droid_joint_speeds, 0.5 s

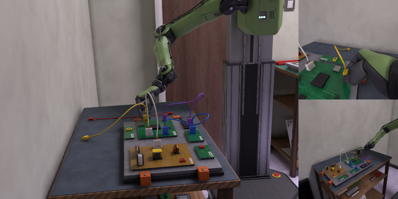R joints -29 63 93 -49 138, 384 -599 839, 53 -5 -85, 4 -100 8, 6, tips 18 31 124, 18 59 126, 7 45 62, -10 43 56. Torso joints 740. Base. Camera 1671 -613 1271, -96 3 -27, 4 100 -5

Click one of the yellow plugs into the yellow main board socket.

[0.00, 0.00, 0.00, 0.00, -0.01, 1.00, 0.000, 0.000, 0.000, 0.000, 0.000, 0.000, 0.000, 0.000, 0.000, 0.000, 0.000, 0.000, 0.000, 0.000, 0.000, 0.000]
